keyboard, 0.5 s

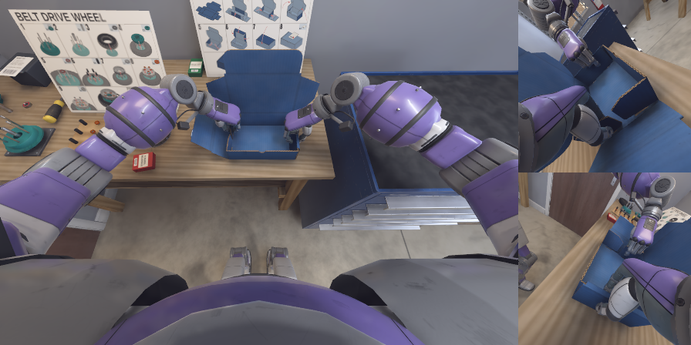R 120 490 339, 7 100 0, -99 7 10, 2, tips 16 34 124, 17 58 123, 7 45 63, -10 43 56. L -97 502 394, -1 98 21, -100 0 -1, 0, tips 18 -39 123, 17 -53 124, 7 -46 61, -10 -43 56. Base. Head 0 66. Camera 535, 0 91 41, 100 0 0

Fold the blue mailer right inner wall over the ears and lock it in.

R> d5 r3 s1 i1 j16 x2 thumb 0 2 -1 middle 0 1 -1 ring 0 0 -1 L> thumb 0 -1 1
